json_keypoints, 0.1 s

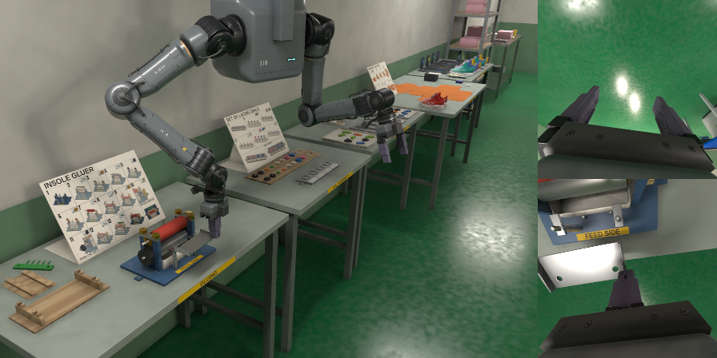R 159 -341 128, 0 0 -100, -30 95 0, 2. L 417 279 331, 34 8 -94, 2 100 9, 94. Base. Camera 1296 -1186 908, -67 64 -38, 68 73 2
{"right": {"points": [159.0, -341.3, 248.0, 162.5, -351.7, 127.9, 155.7, -330.4, 128.0]}, "left": {"points": [375.8, 269.6, 443.6, 418.1, 336.2, 336.7, 416.1, 222.7, 326.0]}, "base": [0.0, 0.0, 0.000]}

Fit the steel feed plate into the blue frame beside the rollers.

{"right": {"points": [109.7, -344.1, 247.0, 112.5, -353.4, 126.9, 107.1, -334.2, 127.0]}, "left": {"points": [375.9, 269.4, 443.6, 418.1, 336.1, 336.7, 416.2, 222.6, 325.9]}, "base": [-0.1, -0.1, 0.000]}
